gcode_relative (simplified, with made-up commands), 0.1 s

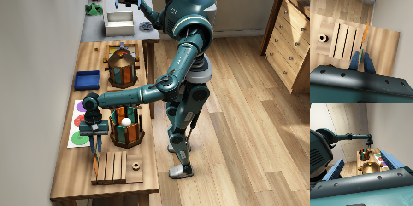R 347 -160 388, 3 100 -7, 100 -3 8, 110. L 486 595 113, 1 40 -92, 100 -1 0, 16. Base. Camera 286 1304 1033, -4 -73 -69, -100 6 0

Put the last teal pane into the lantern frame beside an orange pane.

T2 G91 G1 X0.0 Y0.0 Z0.0 A0.0 B0.0 C0.0 S12.2
